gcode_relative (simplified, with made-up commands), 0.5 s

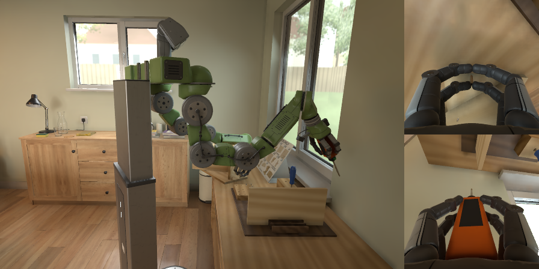R 589 -420 1102, 53 -19 -83, 34 94 1, 29, tips 19 -22 145, 18 23 144, -18 26 146, -18 -25 146. L 652 187 768, -1 4 -100, -100 -10 0, 0, tips 18 8 130, 18 -6 130, -18 -8 131, -18 9 131. Base. Camera -334 -966 1362, 49 85 -20, 87 -50 1

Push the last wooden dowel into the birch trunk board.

T1 G91 G1 X0.0 Y0.0 Z0.0 A0.0 B0.0 C0.0 S14.2
T1 M100 (index) -1.0 0.0 0.0
T2 G91 G1 X0.0 Y1.2 Z-3.7 A0.0 B0.0 C0.0 S0.3
